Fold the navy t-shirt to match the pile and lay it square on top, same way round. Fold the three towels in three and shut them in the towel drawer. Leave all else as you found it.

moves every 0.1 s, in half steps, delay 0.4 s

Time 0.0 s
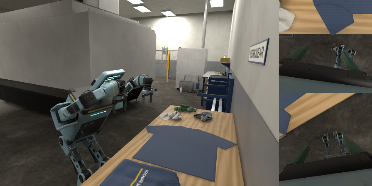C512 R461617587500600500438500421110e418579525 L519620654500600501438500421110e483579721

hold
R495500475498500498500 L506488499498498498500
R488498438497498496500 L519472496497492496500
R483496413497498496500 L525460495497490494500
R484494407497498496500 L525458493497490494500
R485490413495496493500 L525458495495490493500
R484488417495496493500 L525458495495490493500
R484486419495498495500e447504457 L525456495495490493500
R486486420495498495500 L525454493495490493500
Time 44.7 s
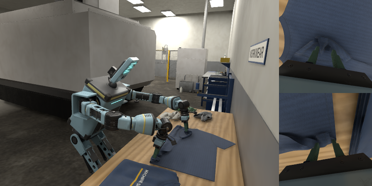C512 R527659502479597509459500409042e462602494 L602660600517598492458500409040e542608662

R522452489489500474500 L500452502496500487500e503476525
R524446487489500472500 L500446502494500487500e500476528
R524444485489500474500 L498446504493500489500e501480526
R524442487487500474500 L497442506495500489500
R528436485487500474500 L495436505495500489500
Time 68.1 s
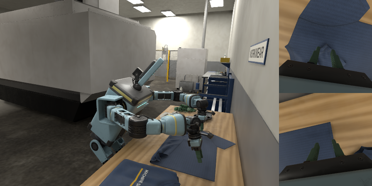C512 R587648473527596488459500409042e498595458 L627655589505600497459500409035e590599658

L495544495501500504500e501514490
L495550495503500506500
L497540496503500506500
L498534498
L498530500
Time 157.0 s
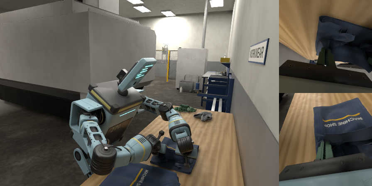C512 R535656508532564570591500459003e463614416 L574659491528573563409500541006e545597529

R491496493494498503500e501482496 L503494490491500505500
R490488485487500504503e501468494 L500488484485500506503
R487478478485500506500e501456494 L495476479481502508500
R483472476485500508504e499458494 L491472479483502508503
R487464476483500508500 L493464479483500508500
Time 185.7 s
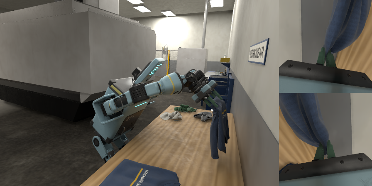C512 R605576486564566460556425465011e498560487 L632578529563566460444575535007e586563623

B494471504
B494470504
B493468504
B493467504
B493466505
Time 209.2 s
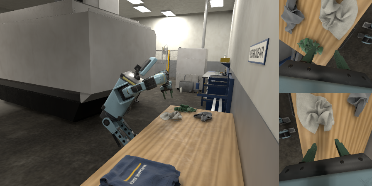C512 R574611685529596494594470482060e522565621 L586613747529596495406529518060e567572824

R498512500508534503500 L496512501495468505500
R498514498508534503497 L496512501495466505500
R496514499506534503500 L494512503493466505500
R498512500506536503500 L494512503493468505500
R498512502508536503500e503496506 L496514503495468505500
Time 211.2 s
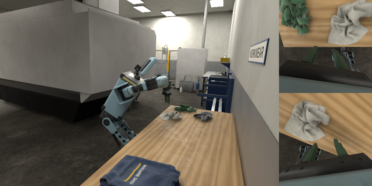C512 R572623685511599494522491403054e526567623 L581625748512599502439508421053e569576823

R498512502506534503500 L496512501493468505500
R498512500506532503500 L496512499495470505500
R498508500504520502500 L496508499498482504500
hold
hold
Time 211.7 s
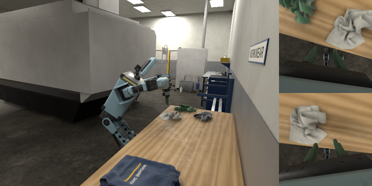C512 R571627686506600497489498401051e526569623 L579628748507600500466502406051e568577824

R502504502500484500500e500498500 L500506498500514500500
R501510504500468500497 L501512494502528500497
R501514504500462500500 L501514492502534500500
R502514502500460502500 L501516492502534500500
R502512502500462502500 L501516492500532500500
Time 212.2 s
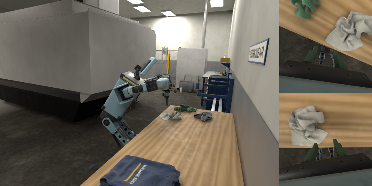C512 R571628686505600499479500402051e526570622 L579629748504600499476500403051e568578824

R501512504498462500500 L501514492500532502500
R501514504498462500500 L499516494502534502500
R499516504500462502500e504508502 L499516494502534500500e505502495
R502516502500462502500e504504502 L501516494502532500500
R502516502500462502500 L501516494502532500500
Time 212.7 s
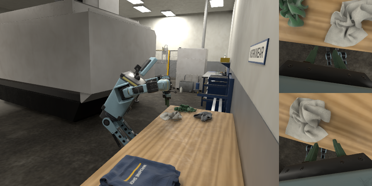C512 R572631687504600500514499401048e527573622 L579633746504600498447500415048e570581823

R502516502500462502500 L501518494502534500500
R502518502500462500500 L501520494502534502497
R501516504500462500500 L501518494502532502500
R499518504498464502497 L501518496502532500500
R500518502498464502500 L501518496500534500500
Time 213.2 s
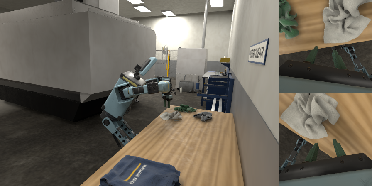C512 R572636688502600501549499413048e529576623 L579638745503600499423501436048e571583821

R500518502500462502500 L501518496500534500500
R502518502500462500500 L501518494502532500500
R502520502500462500500e504508502 L501520494502532502500
R500520502500462502500e505508505 L502520496502532502500
R499518504500462502500e507510507 L502520498502532500500
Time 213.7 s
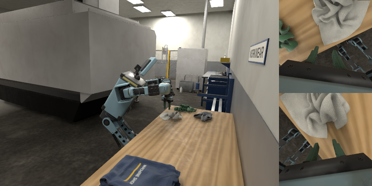C512 R572641689501600500577499436045e530580623 L579643743501600499407501464045e572587820

R501520504500462500500 L501520496502534500500
R500522502500464500500 L501520496502532500497
R500520502500466500500 L502520496500528500500
R502520502500466500497 L502522496500526500500
R502522502500466500500 L501522496500524500500e501506496
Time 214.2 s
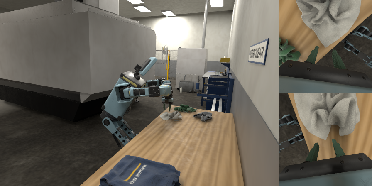C512 R572646689500600500595500468045e532583624 L579649742500600500400500494045e572590818

R502524502500468500500 L501522496500522500500e501504496
R502526502500468500500 L502524496500522500500
R500528502500468500500 L502528496500522500500
R502526502500468500500 L502524496500522500500
R499526504500468500500 L501524496500524500500
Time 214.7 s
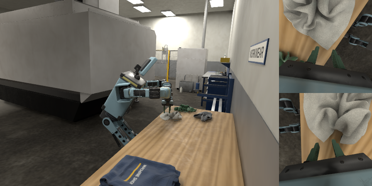C512 R573652690500600500600500500042e533587624 L580654741500600500402500520042e573594817

R500526502500468500500 L500524498500524500500
R502524500500468500500 L502524498500522500497
R502524500500468500500e502506500 L502522498500522500500
R500524502500470500500 L500522498500522500500e502508496
R498520502500482500500 L500520500
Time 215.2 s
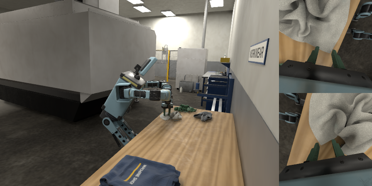C512 R573659691500600500595500531042e534591625 L580661740500600500409500541042e573597816

R500518500500494498500 L500516500500504500500
R500520500 L500520500
R500520500500500500500 L502520500
R500518500 L500520500
R500516500 L500518500
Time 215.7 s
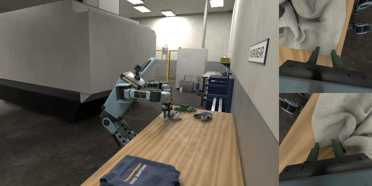C512 R573665691500600500585500552042e535594626 L580667740500600500417500555039e574600815

R500514500500500500497 L500510500
hold
hold
hold
hold
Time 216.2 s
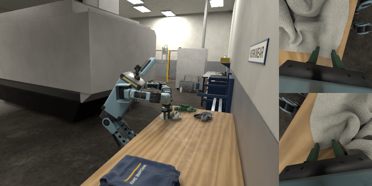C512 R573669691501600500585499553040e535597626 L580671740500600500417500556039e574602814

R498512498500500502496 L500508500500500500496
hold
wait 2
R498512498500500502495 L502508500500500500495
hold
hold
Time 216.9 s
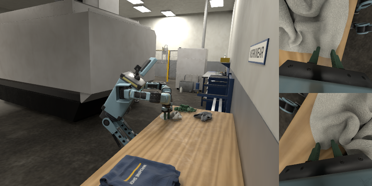C512 R573669691500600500585499553036e535597626 L580671740500600500417500556035e574602815

hold
R498510498498500500495 L502508500500500500495
hold
hold
hold
R500510498500502502495 L502508500500500500496
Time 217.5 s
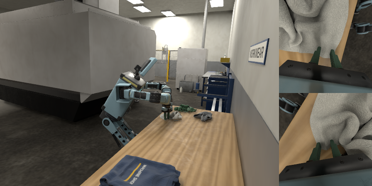C512 R573669691500600500585499553027e535597626 L580671740500600500417500556026e574602815

hold
R500510498500500502500
hold
R498510498500500502496 L500508500502498500495
hold
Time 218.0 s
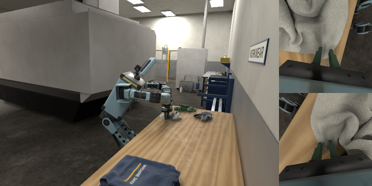C512 R573669691501600500585499552022e535597626 L580671740500600500417500556022e574602815

L502508500500500500500
hold
R500510498498500500494 L502508500500500500495
hold
hold
hold
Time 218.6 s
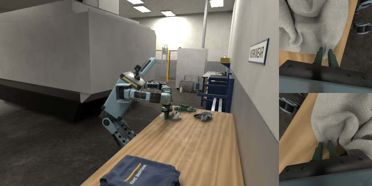C512 R573669691500600500585500553018e535597626 L580671740500600500417500556018e574602814

R498510500500500502494 L500508500500500500493
R498510500500500502494 L500508500500500500493
hold
hold
hold
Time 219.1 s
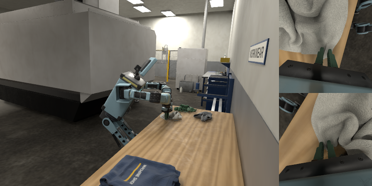C512 R573669691501600500585499553007e535597626 L580671740500600500417500556007e574602814

L502508500500500500490
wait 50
R499494496500510500500 L504492502500496498500
R497476494502520498500 L505474505499492496500
R499462492503524494490 L507460505497492496500
R501456492501524494500e489470489 L505456505497492496500
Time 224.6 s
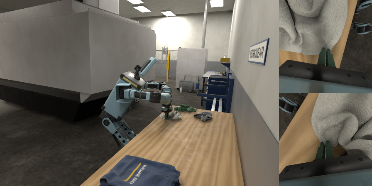C512 R573669691501600500585499553006e535597626 L580671740500600500417500556004e574602814

R501456494501522496500 L505454505499490496500
R503454492502522496500 L507452505499490496500
R503452492502522496500 L507450505499492496500
R505448495501524494500 L507446505497492496500e495466509
R507446495501524494500 L507446505497490496500
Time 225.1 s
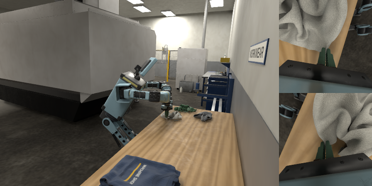C512 R573662689504600501592496538005e533593623 L581664741503600498414504551004e573599817

R507444495503522494500 L510444503497490496500
R509444493501520492500 L510444503497492492500
R513438494500516486500 L512436502496490487500
R513432494500514484500 L514432502496490485500
R513428492500514484500e486460500 L516426500496490485500
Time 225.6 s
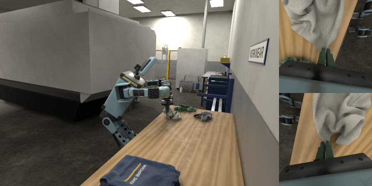C512 R574648688509600501598491518005e530585621 L584649742508600496410509543004e572591820

R515424492500514486500e484456500 L518424498496490485500e492460503
R515422490498514486500 L518422498494490485500e490456499
R517418490498516484500 L518418498494490483500e488454498
R519420490500516484500 L521420497496490485500e490462497
R519420490500514484500 L521420497496490485500e489460493
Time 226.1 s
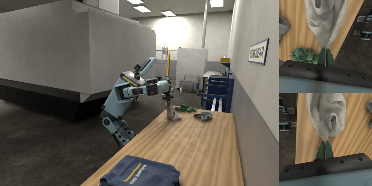C512 R577630686521598499598479503004e526577620 L587632742519598494408520535004e570583821

R519420490500514484500 L521420497494490485500
R517422490498514484500 L519422496494490483500
R517424490498514484500 L518424498496490483500
R517426492498508484500 L519428496496494485500
R517428492498504484500e487468510 L521430497496498485500
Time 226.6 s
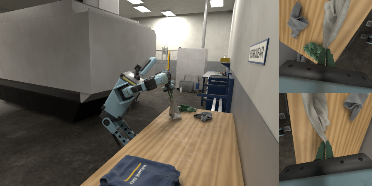C512 R582608683534594495593466489004e522566621 L593610742533594492409534525004e568571821

R519430494496502483500e487468510 L519430496496500483500
R519430494496500485500e489472511 L516428498496500483500
R519430494498500486500e495482509 L518430498498500486500
R519430494498500484500e505494511 L519432496498500486500
R519432494496500483500e504494513 L519432494496500483500
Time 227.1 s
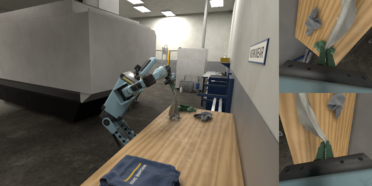C512 R586587681547588490586452482004e520558623 L599589741546588490414547518004e565563818

R521434495496500483500e498484514 L519432496496500483500
R521432495496500483500 L519432496496500485500
R521432497496500483500 L519432496498500486500
R521434497496500485500 L519436494498500484500e486474486
R521434495496500485500e508492519 L519436494496500483500e483474488
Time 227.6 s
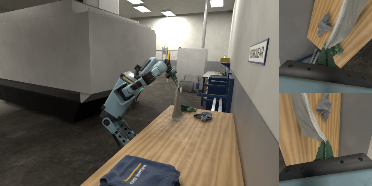C512 R591568679558580488579440483004e519553627 L604570740558580488421560516004e561555816

R521434497496500483500 L519436496496500483500e486476486
R521442497498500484500 L517440496496500485500
R512462498 L510462497497500490500
R504486499499500496500
hold
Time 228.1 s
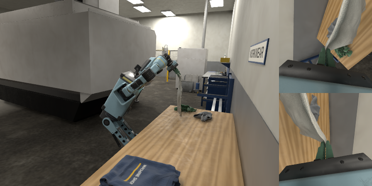C512 R597550678569571485570430486004e519548632 L609551739569571486430570515004e558548812

hold
hold
hold
hold
hold
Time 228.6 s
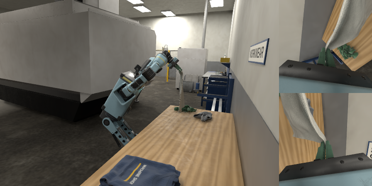C512 R599541677574566484565425487004e519546634 L612543738574566485436575513004e556546810

hold
hold
hold
hold
hold
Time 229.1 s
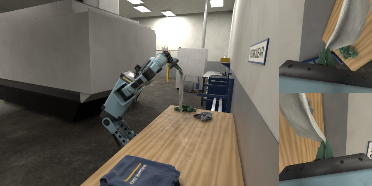C512 R599541677574566484565425487004e519546634 L612543738574566485436575513004e556546810

hold
hold
hold
hold
hold
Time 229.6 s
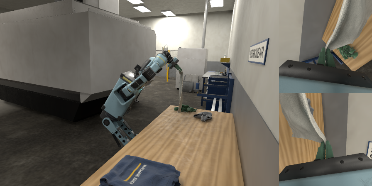C512 R599541677574566484565425487004e519546634 L612543738574566485436575513004e556546810

hold
hold
hold
hold
hold
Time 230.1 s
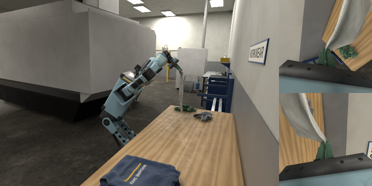C512 R599541677574566484565425487004e519546634 L612543738574566485436575513004e556546810

hold
hold
hold
hold
hold
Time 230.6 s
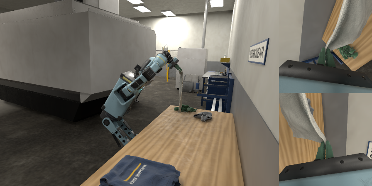C512 R599541677574566484565425487004e519546634 L612543738574566485436575513004e556546810

hold
hold
R500500500
hold
hold
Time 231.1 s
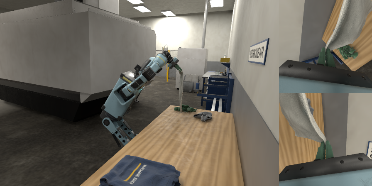C512 R599541677574566484565425487004e519546634 L612543738574566485436575513004e556546810

hold
hold
hold
hold
hold
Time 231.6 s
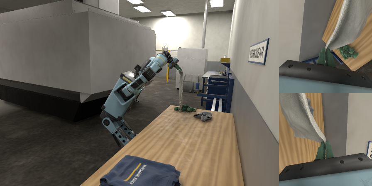C512 R599541677574566484565425487004e519546634 L612543738574566485436575513004e556546810

hold
hold
hold
hold
hold
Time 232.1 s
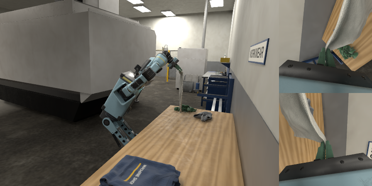C512 R599541677574566484565425487004e519546634 L612543738574566485436575513004e556546810

B500498499
B500494498
B500490496
B500486495
B500483494
B500480493
